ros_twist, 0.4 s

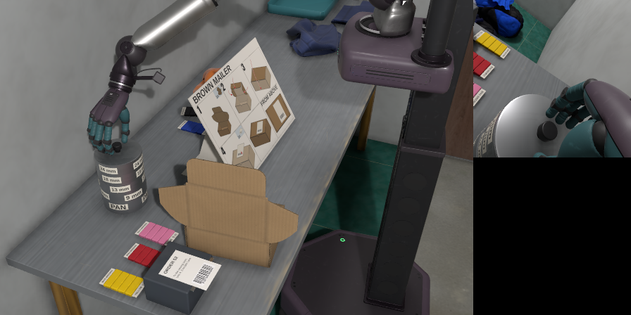R 651 378 182, 0 5 -100, 20 98 5, 45, tips 15 17 124, 21 77 126, 4 77 125, -12 78 122, -28 80 110. Base. Camera 35 1350 956, 24 -77 -59, -96 -29 -1

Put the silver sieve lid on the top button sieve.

twist: {linear: {x: -0.002, y: -0.014, z: 0.126}, angular: {x: 0.00, y: 0.00, z: 0.00}}
gripper: {position: 0.045}
thumb: {thumb_x: 0.000, thumb_y: 0.000, thumb_z: 0.000}
index: {index_x: 0.000, index_y: 0.000, index_z: 0.000}
middle: {middle_x: 0.000, middle_y: 0.000, middle_z: 0.000}
ring: {ring_x: 0.000, ring_y: 0.000, ring_z: 0.000}
little: {little_x: 0.000, little_y: 0.000, little_z: 0.000}
cmd_vel: {linear: {x: 0.000, y: 0.000}, angular: {z: 0.000}}
